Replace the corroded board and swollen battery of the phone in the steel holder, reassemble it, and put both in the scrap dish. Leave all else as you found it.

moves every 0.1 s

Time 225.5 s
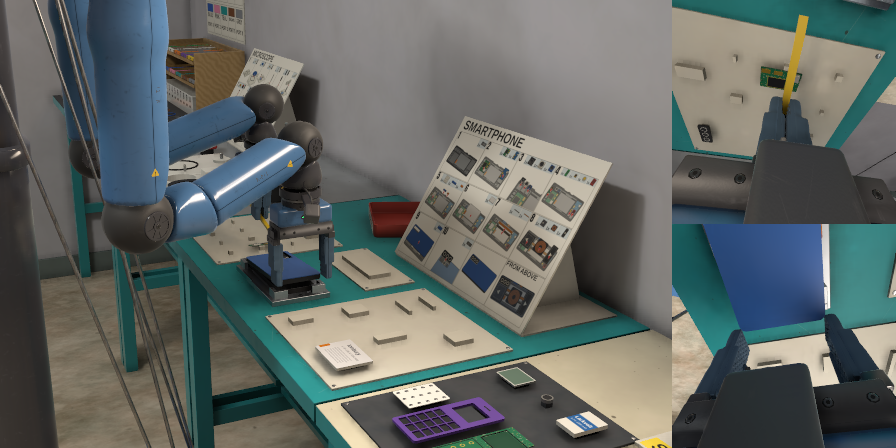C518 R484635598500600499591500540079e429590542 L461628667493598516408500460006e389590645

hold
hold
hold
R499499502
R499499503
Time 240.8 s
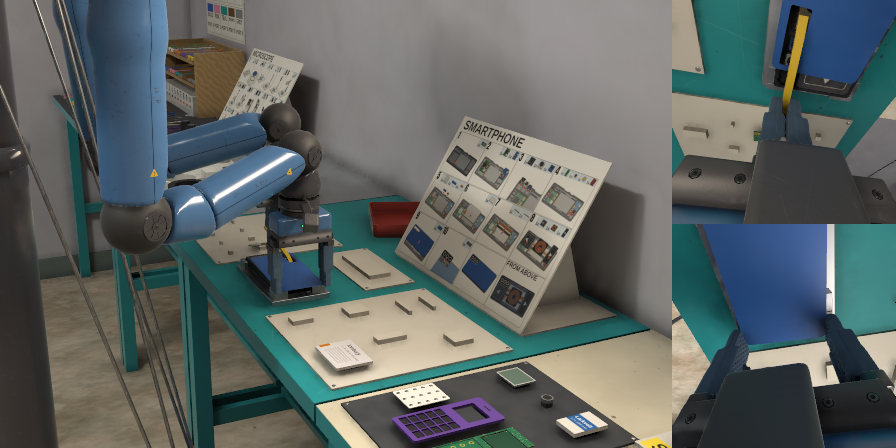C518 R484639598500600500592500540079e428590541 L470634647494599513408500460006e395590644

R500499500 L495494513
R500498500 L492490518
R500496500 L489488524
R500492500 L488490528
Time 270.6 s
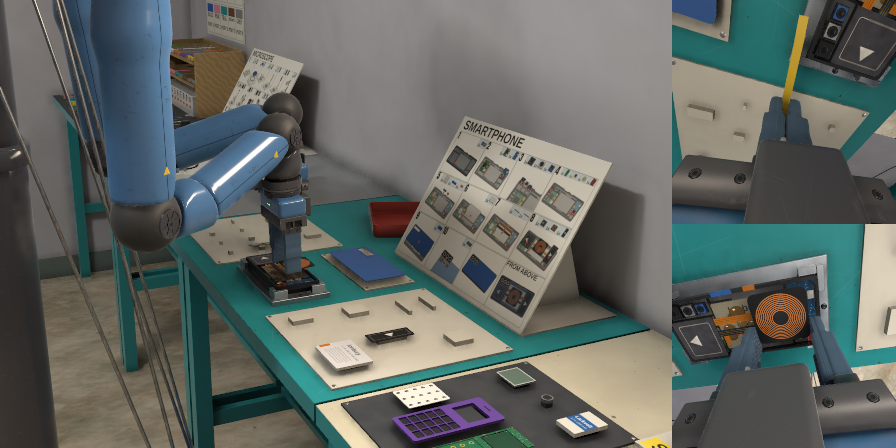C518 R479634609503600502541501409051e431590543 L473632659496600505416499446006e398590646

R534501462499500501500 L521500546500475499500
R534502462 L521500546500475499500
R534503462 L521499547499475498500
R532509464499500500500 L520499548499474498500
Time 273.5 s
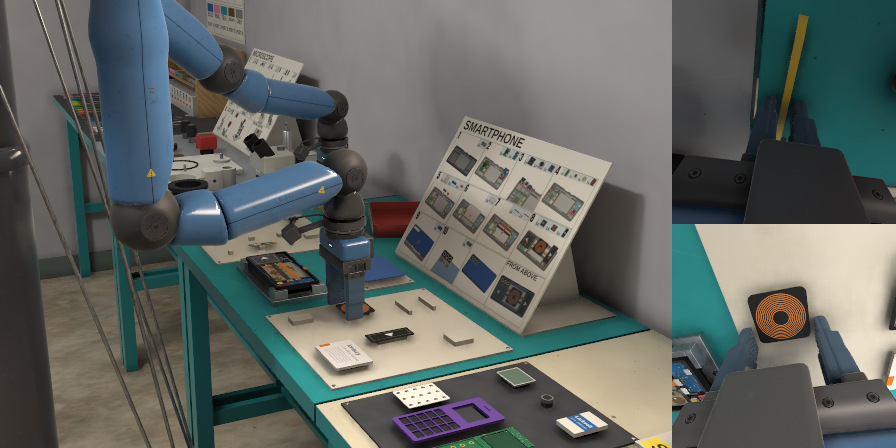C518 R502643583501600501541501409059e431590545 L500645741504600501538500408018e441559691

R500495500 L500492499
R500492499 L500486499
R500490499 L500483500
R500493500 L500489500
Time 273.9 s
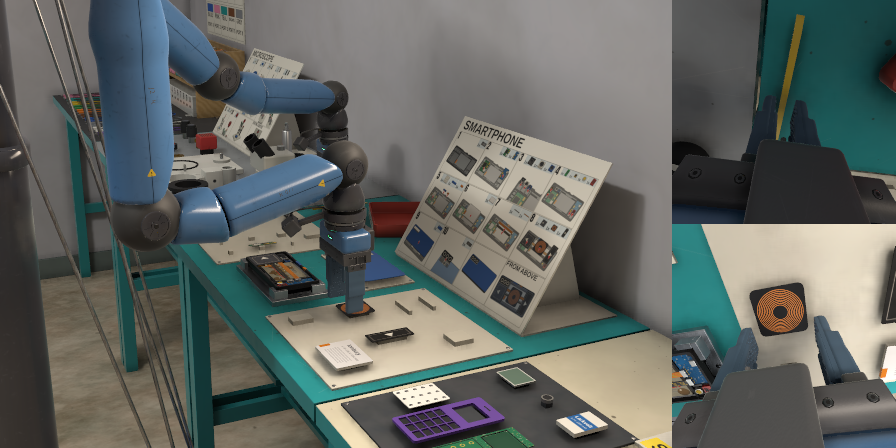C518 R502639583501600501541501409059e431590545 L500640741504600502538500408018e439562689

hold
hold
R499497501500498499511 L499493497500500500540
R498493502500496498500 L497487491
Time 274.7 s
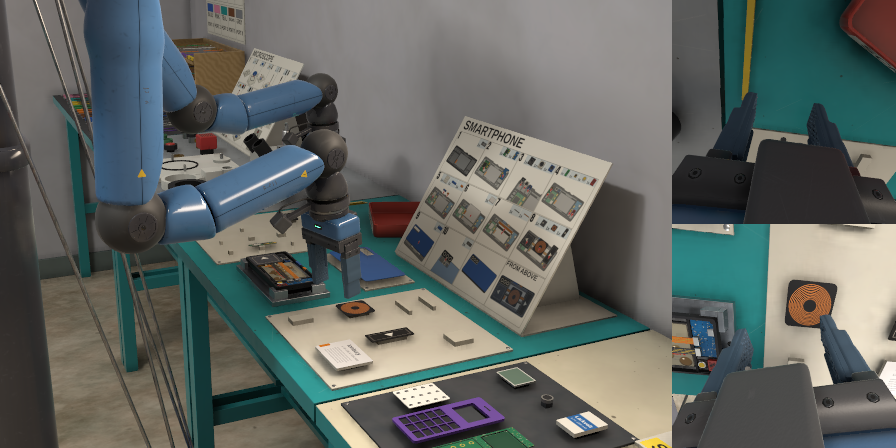C518 R498635590510599510568501427070e427590542 L494634724507600503538500408058e428576675

R485498523508471492500 L484500447501500497500
R485498523509471493500 L484501447501500497500
R484498523510471495500 L483501447501500497500
R483499524510471496500 L483501447501500497500
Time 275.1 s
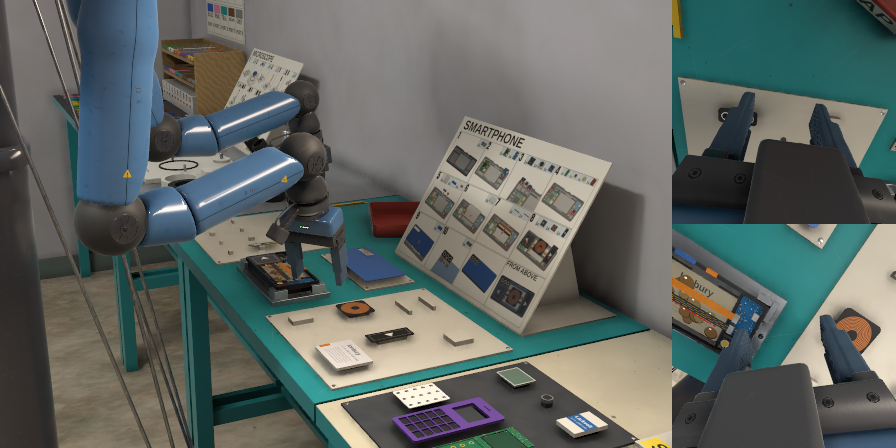C518 R491634600511595528593500464070e421589537 L487634700512599506539500408058e414586659

R483499524511471497500 L484500447501500497500
R482499523511471498500 L484500447501499497500
R481499522511471499500 L484501447501499497500
R481499522511470500500 L484501448500500497500
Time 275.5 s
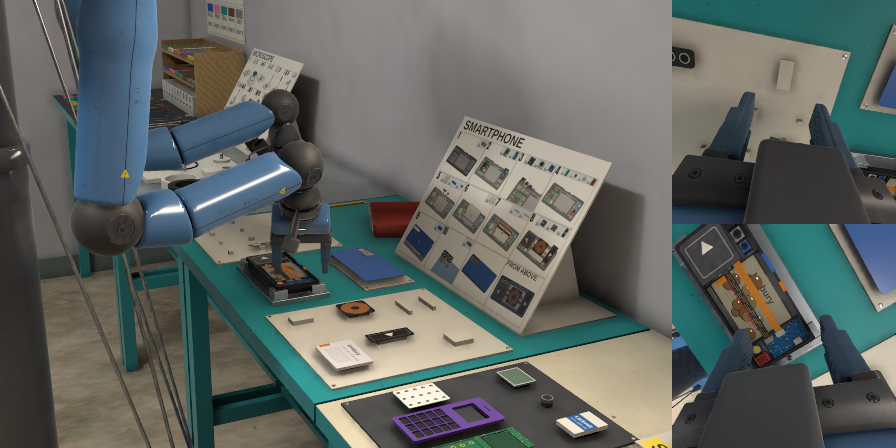C518 R484634609499590544600500502070e420589536 L481634680516598508540501408058e398590648

R481499521511472501500 L484500448500500497500
R482500520510475502500 L484500448501500497500
R487502514507482502500 L484500448501500496500
R493504507503491502500 L484501448501500496500
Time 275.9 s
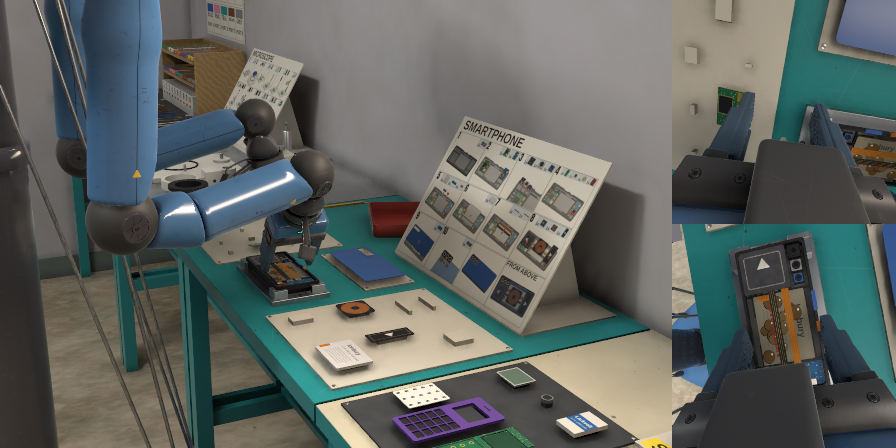C518 R476635617479583552592499538070e424590539 L474633657521597510540501408058e383590644

R498506502501497501500 L485501449501500497500
R500507500 L486501452500500498500
R500507500 L489503464500500498500
R500507500 L493505478
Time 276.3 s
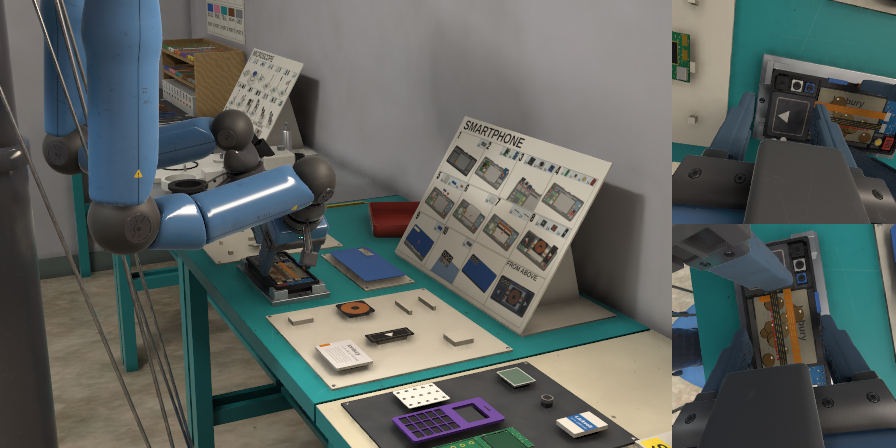C518 R476637618477582552591500541070e425590540 L468634636526596512540501408058e376589648

R500508500 L497505489
hold
hold
hold
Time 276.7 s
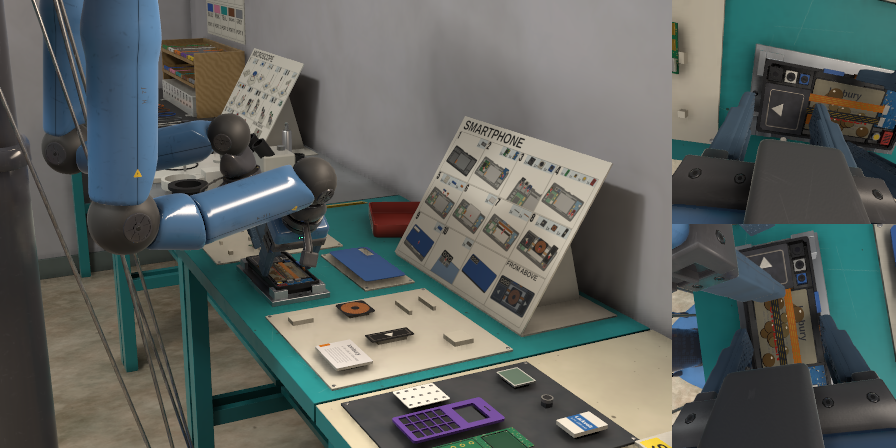C518 R476637618477582553591500541070e425590540 L467635634526596511540500408058e376589649

hold
hold
hold
L502500501
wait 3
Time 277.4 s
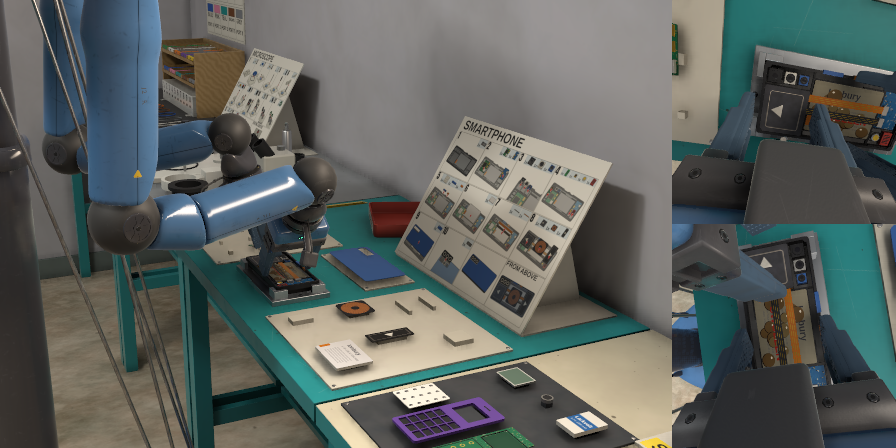C518 R476637618477582553591500541070e425590540 L467635634526596511540500408058e376589648

L501505500
L501509500
L501508500
L501505500
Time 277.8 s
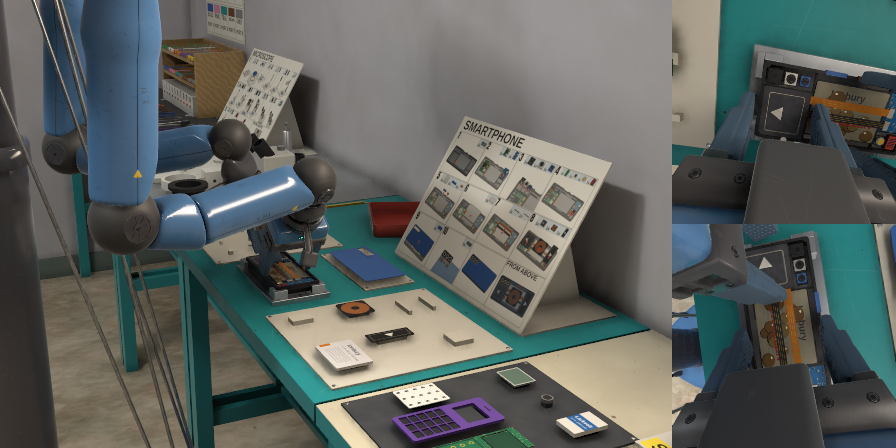C518 R476637618477582553591500541070e425590540 L467638634526596511540500408058e376589648

hold
L501501501
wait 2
L501502500500500501493
L501503500
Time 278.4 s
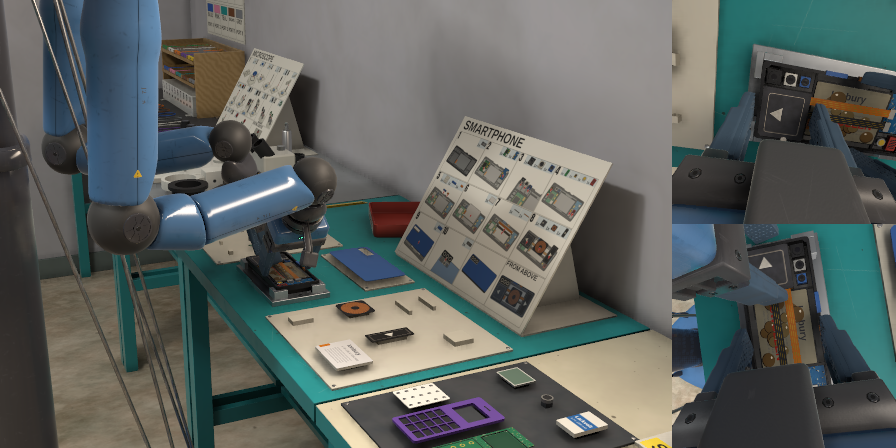C518 R476637618477582553591500541070e425590540 L468638634525596511540500408058e376589648

L501503501500500500493
hold
L501503501500500501493
hold
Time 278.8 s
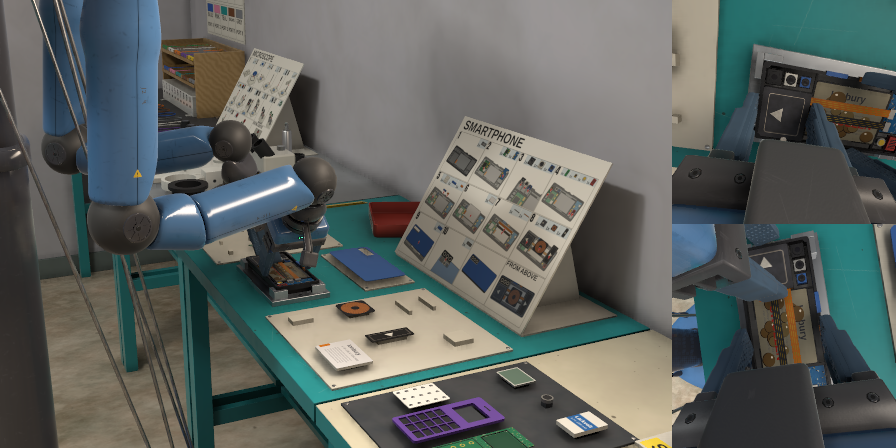C518 R476637618477582553591500541070e425590540 L468638634525596510540499408051e376589648

L501502500501500500493
hold
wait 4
L501501500499500500500
L501501500498500500500
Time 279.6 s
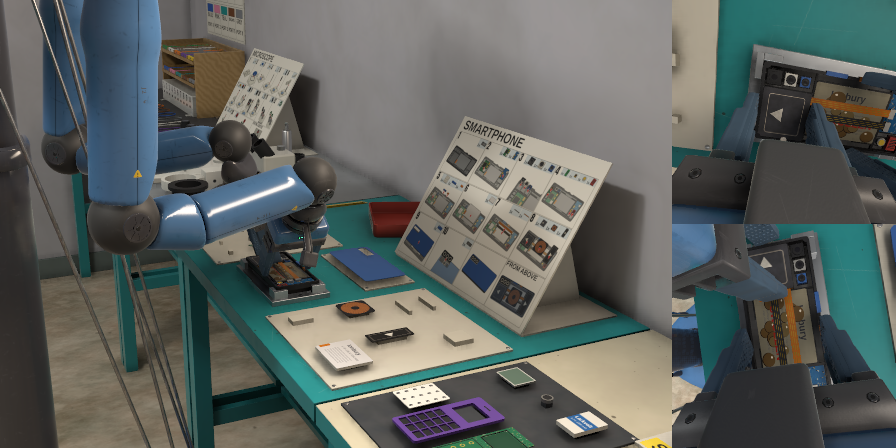C518 R476637618477582553591500541070e425590540 L468638634526596511540499408051e376589648

L501501500497500499500
L501500500496500498500
L501500500497500499500
L501501500
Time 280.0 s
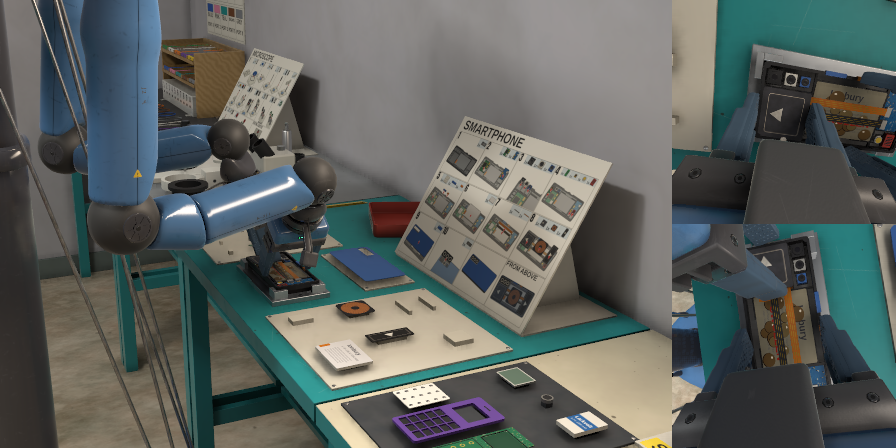C518 R476637618477582553591500541070e425590540 L468638634527596507540495408050e374589648

hold
hold
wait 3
L501501500499500500510
L501501500499500500509
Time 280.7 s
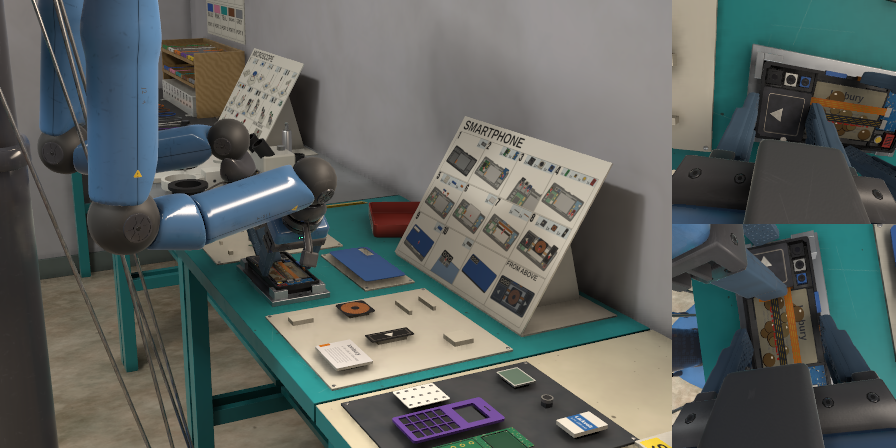C518 R476637618477582553591500541070e425590540 L468638634528596507540495408050e374589648

hold
hold
hold
hold
hold
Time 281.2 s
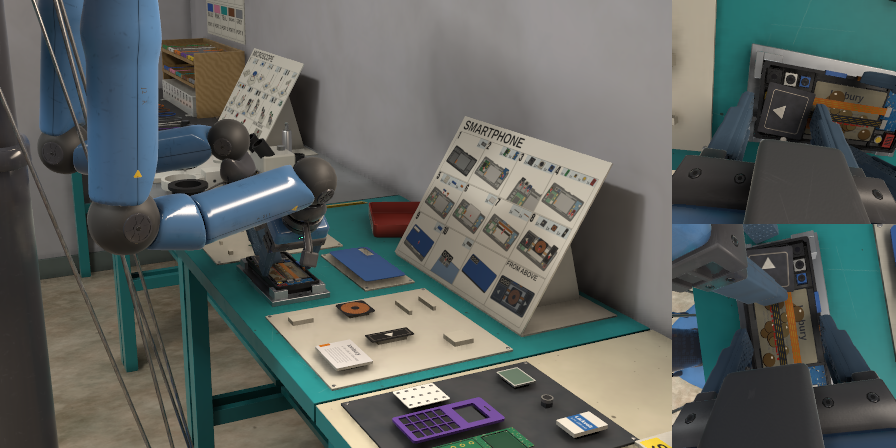C518 R476637618477582553591500541070e425590540 L467638634527596506540495408060e374589648

hold
hold
L501501501502500501500
L501501502503500502500
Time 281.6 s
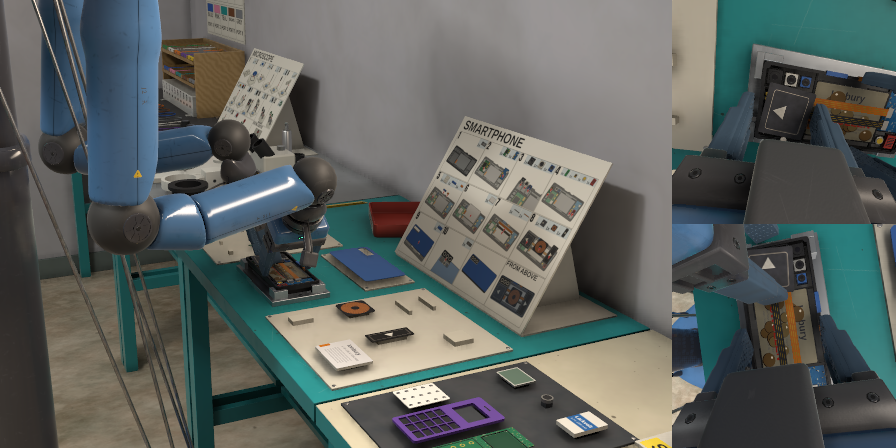C518 R476637618477582553591500541070e425590540 L467638634527596508540497408059e374589648

L500501502503500502500
L500500501503500501500
L501501501
hold
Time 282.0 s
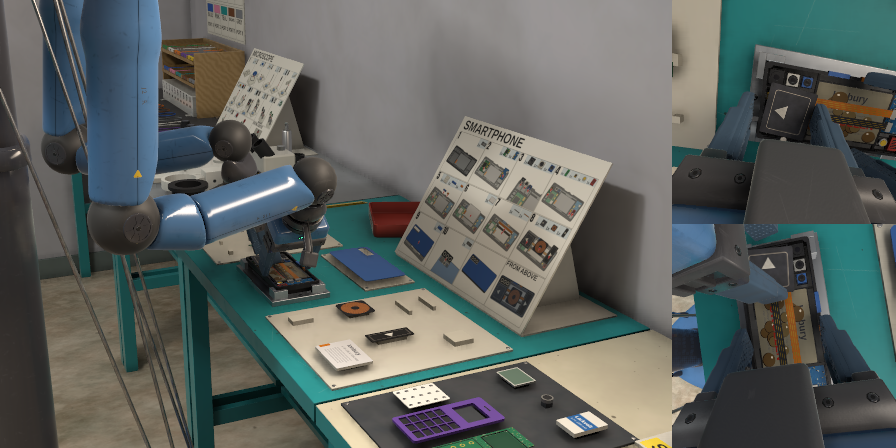C518 R476637618477582553591500541070e425590540 L467638635525596511540500408059e376589648

L501501501
hold
L501501501500500500497
hold
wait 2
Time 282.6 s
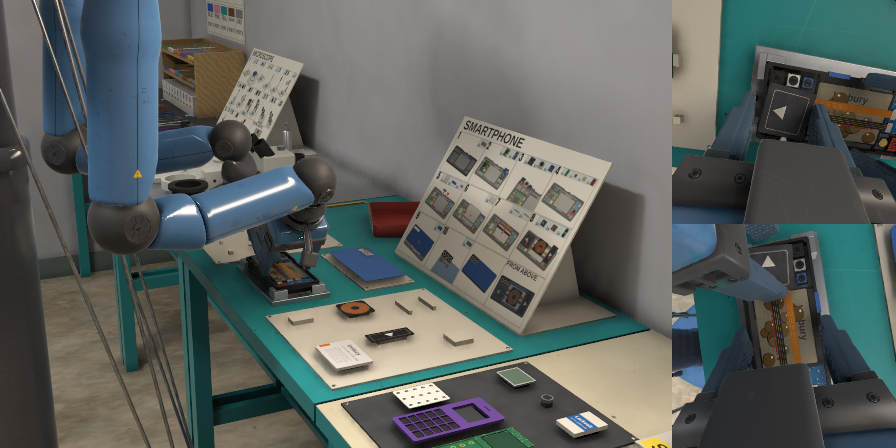C518 R476637618477582553591500541070e425590540 L467638635526596511540500408056e376589648

L501501500500500500497
hold
L501501500500500501497
hold
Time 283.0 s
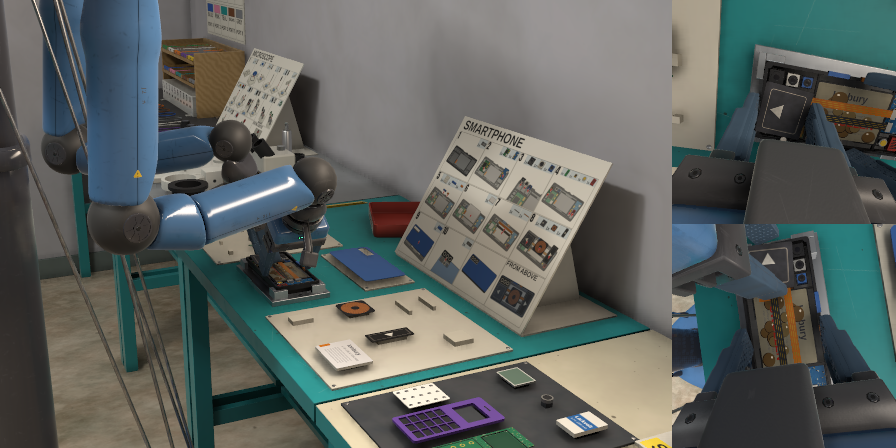C518 R476637618477582553591500541070e425590540 L467638635525596511540500408050e376589648

L501501501500500500497
hold
L501501501500500500497
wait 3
L501498500
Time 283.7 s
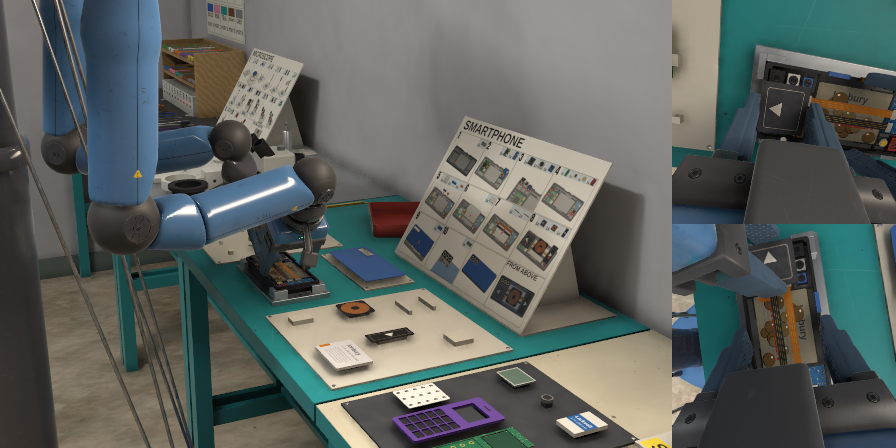C518 R476637618477582553591500541070e425590540 L467638635525596511540500408047e376589648

L501495500
L501491501
L501488501
L501492500
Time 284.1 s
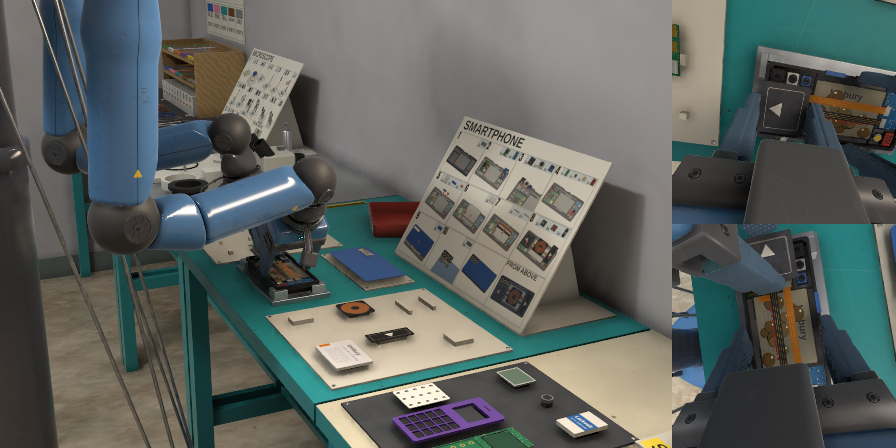C518 R476637618477582553591500541070e425590540 L467635635525596511540500408047e376589648

hold
hold
hold
hold
R500499500 L504500508
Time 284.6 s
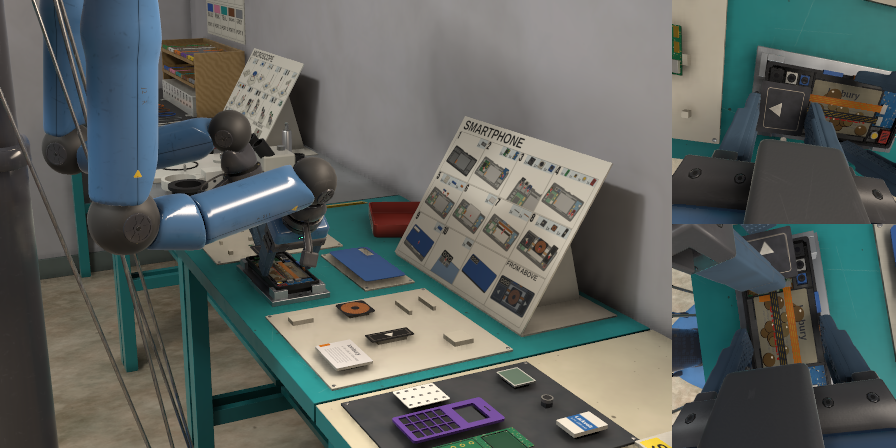C518 R476637618477582552591500541070e425590540 L467634635525596511540500408047e376589648

R500490500 L508499517
R501488499498500499500 L514499530
R501494497496500498500 L518500542
R503499493491500496500 L521500549499500500500
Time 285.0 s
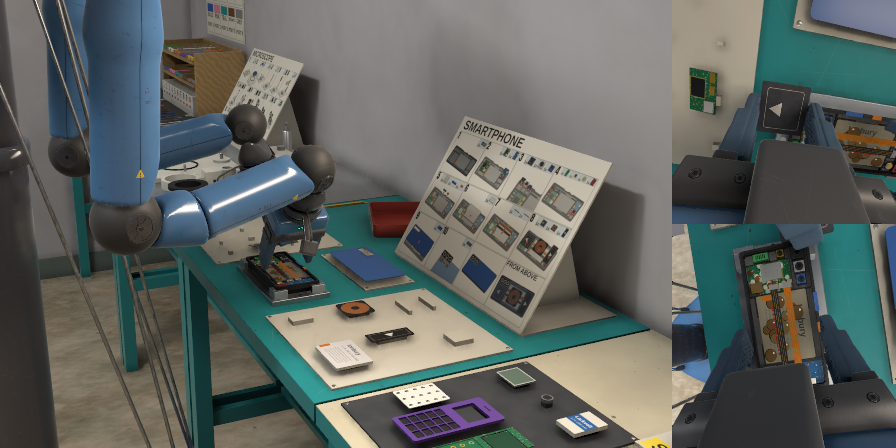C518 R476633617478585548591500541070e425590540 L474634650525596510540499408047e379590645

R506501490485500493500 L522500551
R507503488482500492500 L523500552499500499500
R507504488483500493500 L523502552
R504504492488500495500 L521508549
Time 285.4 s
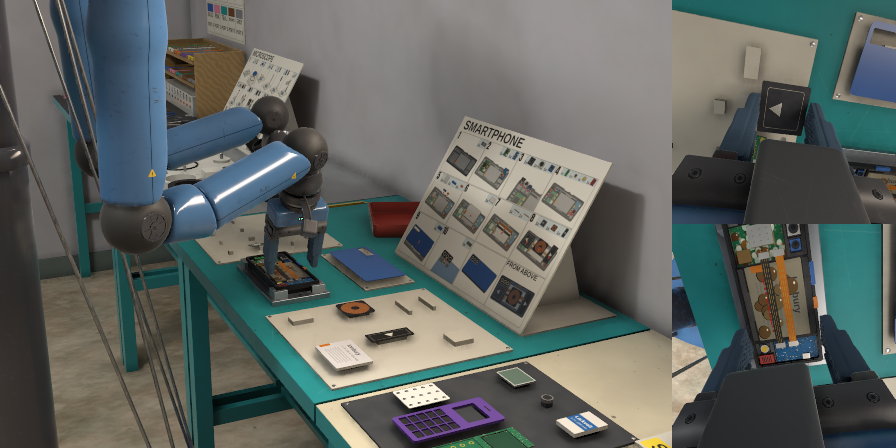C518 R479634612488595528591500541070e428590541 L483634670526596508539497408047e391590645

R501503497494500497500 L518514543500500500500
R500502499 L512517527
L505516512
L501511503
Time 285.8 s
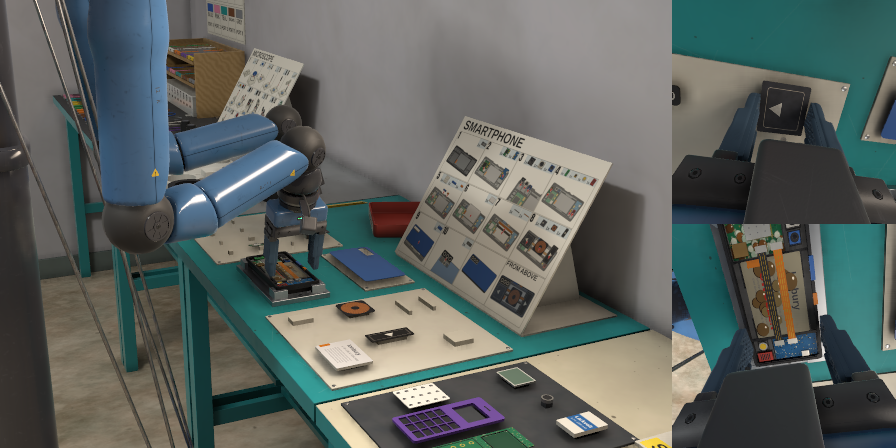C518 R479635612490597523591500541070e429590542 L488641683525596508539497408047e399590648

L500506500
hold
hold
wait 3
L499501499
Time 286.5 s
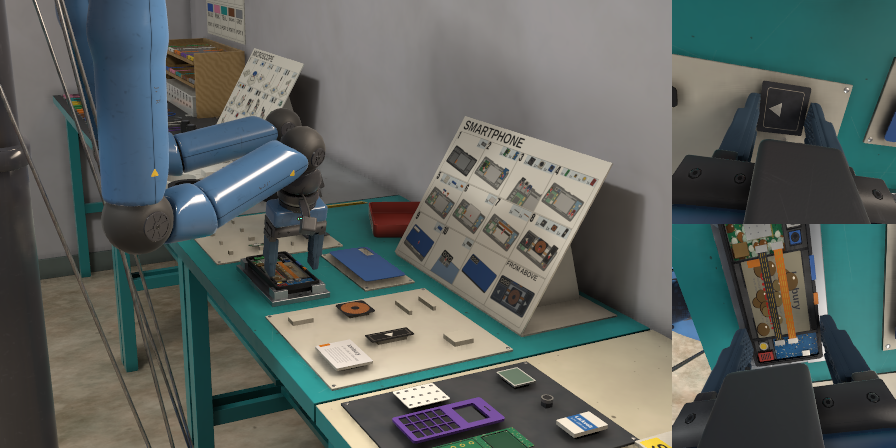C518 R479635611490597523591500541070e429590542 L488642683526596508539497408047e399590648

L498501499
hold
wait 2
R500500500500500500461 L500501500500500500508
hold
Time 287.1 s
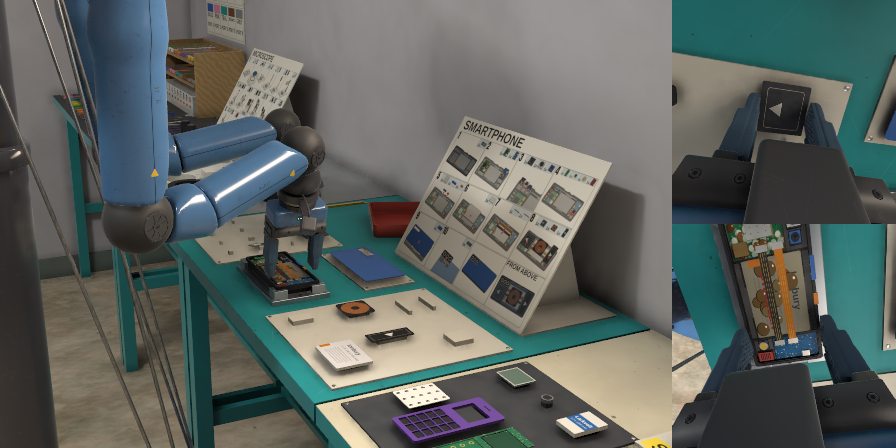C518 R479635611490597523591500541070e429590542 L488642683526596508539497408047e398590648

hold
hold
hold
hold
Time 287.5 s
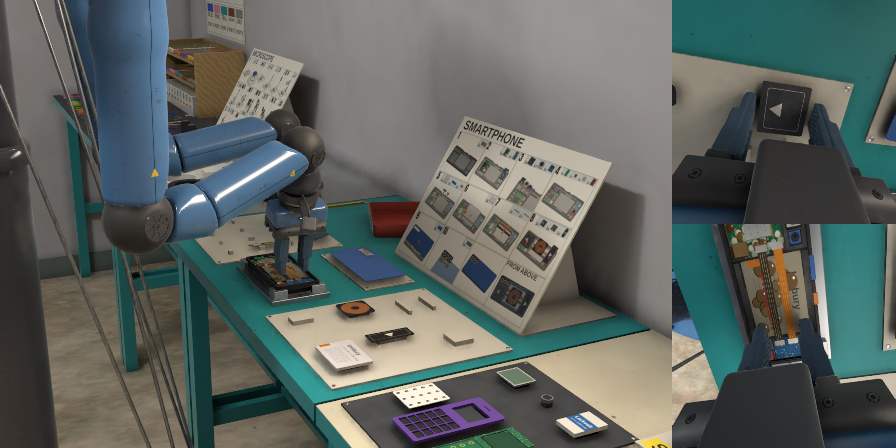C518 R479635611490597523591500541031e429590542 L488643683526596508539497408055e398590648

L500498500
L500496500
L500493500
L500490500
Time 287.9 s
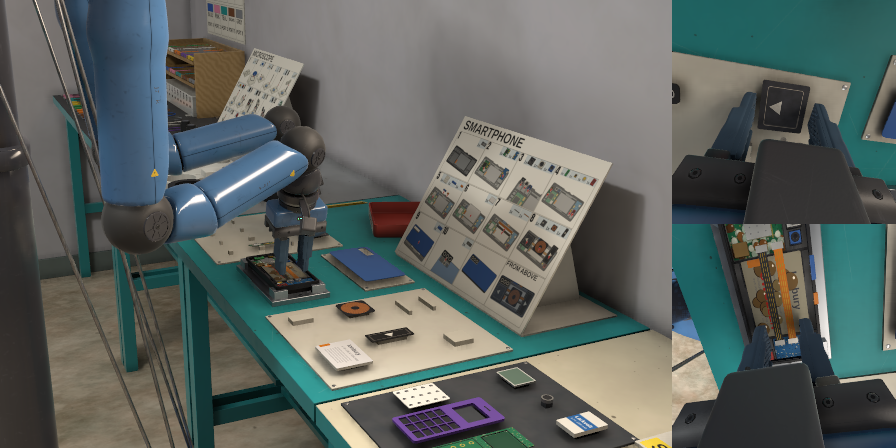C518 R479635611490597523591500541031e429590542 L488640683526596508539497408055e398590648

L500491500
hold
hold
hold
